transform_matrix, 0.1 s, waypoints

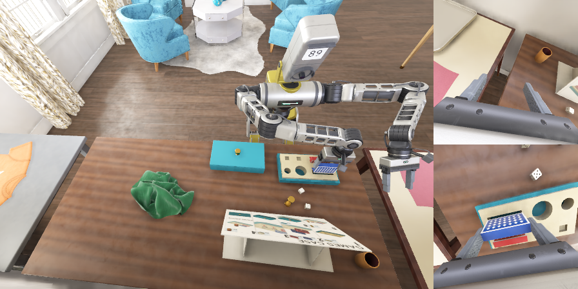R 400 136 880, 0 -1 -100, -7 -100 1, 91. L 525 337 938, 70 9 -71, 13 -99 1, 78. Base. Camera 823 -310 1674, -57 -6 -82, -2 100 -6
right matrix: 0.998 -0.070 -0.001 0.400 -0.070 -0.998 -0.007 0.136 0.000 0.007 -1.000 0.880; gripper: 0.091
left matrix: 0.699 0.133 0.702 0.525 0.099 -0.991 0.089 0.337 0.708 0.007 -0.706 0.938; gripper: 0.078
base: 0.000 0.000 0.000

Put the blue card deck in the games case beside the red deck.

right matrix: 0.998 -0.070 0.000 0.401 -0.070 -0.997 -0.007 0.137 0.000 0.007 -1.000 0.872; gripper: 0.087
